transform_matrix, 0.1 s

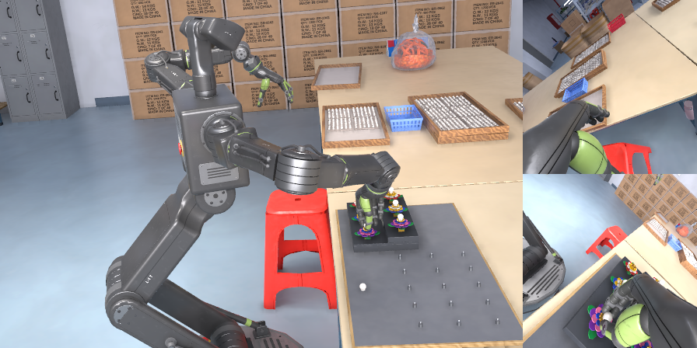R 378 -278 73, -1 -1 -100, 7 100 -1, 8, tips 14 35 124, 21 58 125, 4 59 125, -13 52 122, -27 55 109. L 314 456 254, 0 0 -100, -100 0 0, 96, tips 15 12 123, 21 -106 124, 4 -106 125, -13 -107 122, -28 -104 102. Base. Camera -154 -1725 815, 17 92 -35, 97 -21 -9
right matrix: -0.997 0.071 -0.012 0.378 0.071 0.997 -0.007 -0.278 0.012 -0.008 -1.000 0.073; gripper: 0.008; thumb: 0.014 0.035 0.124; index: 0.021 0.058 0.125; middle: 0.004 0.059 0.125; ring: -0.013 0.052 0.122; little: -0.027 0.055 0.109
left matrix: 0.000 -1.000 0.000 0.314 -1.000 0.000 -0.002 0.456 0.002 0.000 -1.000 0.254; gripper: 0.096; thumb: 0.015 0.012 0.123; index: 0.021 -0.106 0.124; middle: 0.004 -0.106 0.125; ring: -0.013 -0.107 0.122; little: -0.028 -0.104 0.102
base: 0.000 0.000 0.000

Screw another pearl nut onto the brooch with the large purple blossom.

right matrix: -0.906 0.423 -0.006 0.378 0.423 0.906 -0.007 -0.277 0.002 -0.009 -1.000 0.073; gripper: 0.000; thumb: 0.016 0.040 0.123; index: 0.021 0.053 0.124; middle: 0.004 0.057 0.124; ring: -0.013 0.053 0.122
left matrix: 0.000 -1.000 -0.001 0.314 -1.000 0.000 -0.001 0.456 0.001 0.001 -1.000 0.254
